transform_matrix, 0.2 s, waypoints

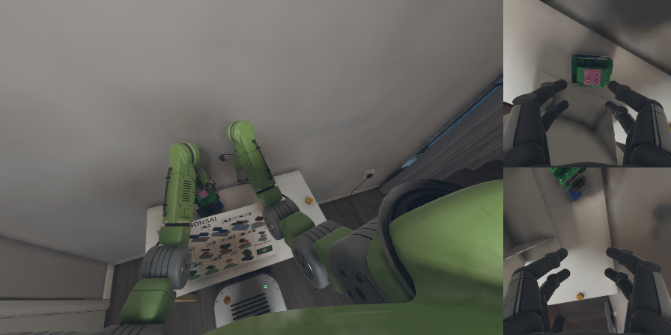R 548 -116 239, 0 0 -100, 98 -21 0, 57, tips 18 -36 146, 18 37 146, -18 36 146, -18 -36 146. L 516 78 223, 1 1 -100, 42 -91 0, 60, tips 18 38 147, 18 -38 147, -18 -38 147, -18 38 147. Base. Camera 105 -22 909, 57 -17 -81, -29 -96 0
right matrix: 0.208 0.978 -0.002 0.548 0.978 -0.208 -0.003 -0.116 -0.004 -0.002 -1.000 0.239; gripper: 0.057; thumb: 0.018 -0.036 0.146; index: 0.018 0.037 0.146; middle: -0.018 0.036 0.146; ring: -0.018 -0.036 0.146
left matrix: 0.908 0.418 0.008 0.516 0.418 -0.908 0.007 0.078 0.010 -0.003 -1.000 0.223; gripper: 0.060; thumb: 0.018 0.038 0.147; index: 0.018 -0.038 0.147; middle: -0.018 -0.038 0.147; ring: -0.018 0.038 0.147
base: 0.000 0.000 0.000

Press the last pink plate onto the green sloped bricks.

right matrix: 0.208 0.978 -0.002 0.548 0.978 -0.208 -0.004 -0.116 -0.004 -0.001 -1.000 0.239; ring: -0.018 -0.037 0.146
left matrix: 0.843 0.538 0.005 0.511 0.538 -0.843 0.001 0.111 0.005 0.002 -1.000 0.233; thumb: 0.018 0.039 0.147; index: 0.018 -0.039 0.147
